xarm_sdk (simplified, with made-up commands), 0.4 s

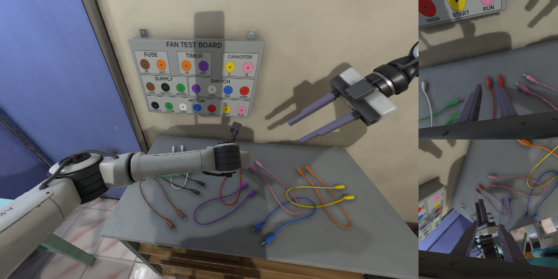R 496 -249 251, 7 68 -73, -89 -29 -35, 49. L 572 -76 66, 69 -14 -71, -20 -98 0, 31. Base. Head 0 40. Camera 155 0 504, 77 0 -64, 0 -100 0
right.set_servo_cartesian([496.2, -248.6, 251.2, -154.5, 36.0, -56.6])
right.set_gripper_position(326)
left.set_servo_cartesian([572.4, -75.7, 65.6, -179.6, -44.8, -11.8])
left.set_gripper_position(206)
base.move(0.0, 0.0, 0.0)
head.move(0.0, 40.0)

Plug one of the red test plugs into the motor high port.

right.set_servo_cartesian([534.2, -262.6, 223.7, -176.3, 44.4, -80.8])
left.set_servo_cartesian([572.5, -75.5, 64.4, -179.6, -44.8, -11.7])
